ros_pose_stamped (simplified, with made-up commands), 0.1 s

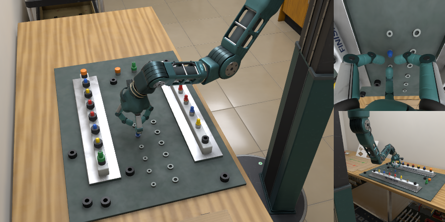R 543 206 921, 0 0 -100, -95 30 0, 24, tips 0 -20 136, 18 10 136, -17 10 136. Base. Camera 468 1140 1804, -2 -75 -66, -100 3 0
pose: {position: {x: 0.5425, y: 0.2060, z: 0.9210}, orientation: {x: 0.593, y: -0.805, z: 0.002, w: 0.001}}
gripper: {position: 0.0240}
thumb: {thumb_x: 0.0000, thumb_y: -0.0202, thumb_z: 0.1360}
index: {index_x: 0.0178, index_y: 0.0103, index_z: 0.1361}
middle: {middle_x: -0.0175, middle_y: 0.0101, middle_z: 0.1362}
base: {forward: 0.0000, left: 0.0000, turn_left: 0.000}

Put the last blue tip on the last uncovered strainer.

pose: {position: {x: 0.5426, y: 0.2061, z: 0.9189}, orientation: {x: 0.593, y: -0.805, z: 0.002, w: 0.000}}
gripper: {position: 0.0237}
index: {index_x: 0.0172, index_y: 0.0100, index_z: 0.1361}
middle: {middle_x: -0.0176, middle_y: 0.0097, middle_z: 0.1363}
base: {forward: -0.0001, left: 0.0000, turn_left: 0.000}
